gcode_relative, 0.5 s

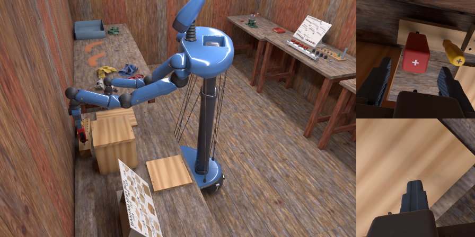R 678 -33 74, 7 25 -97, 96 -26 0, 0. L 702 405 256, 0 0 -100, 39 -92 0, 70. Base. Camera -40 1685 1300, 7 -80 -60, -100 -10 2

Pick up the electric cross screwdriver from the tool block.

T2 G91 G1 X2.5 Y1.0 Z-18.5
